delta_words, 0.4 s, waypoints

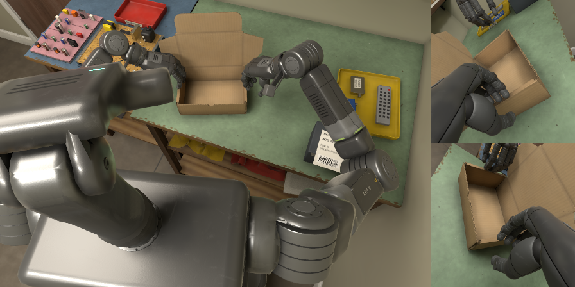R 66 714 516, -3 100 3, -77 -4 63, 26, tips 15 26 124, 21 68 125, 4 68 125, -13 68 122, -28 70 109. L -197 756 578, 14 99 0, -99 14 2, 24, tips 15 -26 124, 21 -65 124, 4 -66 124, -12 -68 122, -28 -70 109. Base. Camera 1621, -7 90 43, 100 7 0

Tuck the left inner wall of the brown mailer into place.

R right 1 away 1 open 2t500498500i500502500m500502500r500502500l500502500 L left 4 down 19 near 1 tipleft 2 open 5t500501500i501494503m500496502r500499500l500499500
